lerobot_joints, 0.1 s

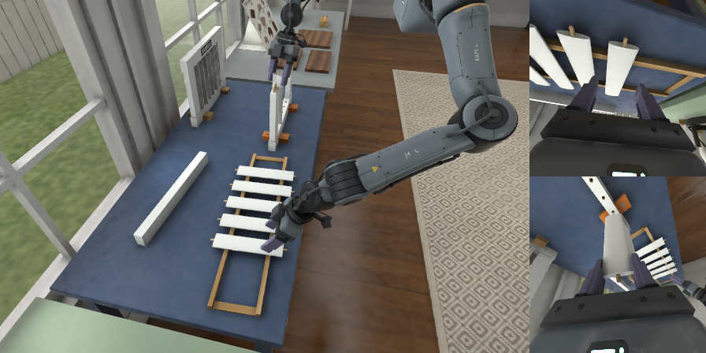R joints 95 10 -111 100 -51 -8 115, 446 76 258, 15 31 -94, -90 44 0, 47. L joints -29 52 18 82 -41 -12 52, 370 621 80, 53 2 -85, -3 100 0, 66. Torso joints 527. Base. Camera 286 1113 767, 14 -71 -68, -98 -20 0
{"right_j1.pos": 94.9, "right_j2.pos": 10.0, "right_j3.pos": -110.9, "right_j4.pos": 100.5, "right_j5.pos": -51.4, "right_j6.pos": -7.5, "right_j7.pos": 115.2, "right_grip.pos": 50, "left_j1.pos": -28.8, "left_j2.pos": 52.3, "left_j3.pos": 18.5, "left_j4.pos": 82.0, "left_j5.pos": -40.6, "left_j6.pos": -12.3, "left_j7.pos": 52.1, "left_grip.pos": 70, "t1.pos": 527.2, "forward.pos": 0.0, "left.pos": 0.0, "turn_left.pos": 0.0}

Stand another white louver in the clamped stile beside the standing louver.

{"right_j1.pos": 94.4, "right_j2.pos": 10.1, "right_j3.pos": -111.2, "right_j4.pos": 100.3, "right_j5.pos": -51.0, "right_j6.pos": -7.9, "right_j7.pos": 114.7, "right_grip.pos": 39, "left_j1.pos": -26.9, "left_j2.pos": 52.1, "left_j3.pos": 16.8, "left_j4.pos": 80.5, "left_j5.pos": -40.2, "left_j6.pos": -12.3, "left_j7.pos": 51.4, "left_grip.pos": 70, "t1.pos": 527.1, "forward.pos": 0.1, "left.pos": 0.0, "turn_left.pos": 0.0}
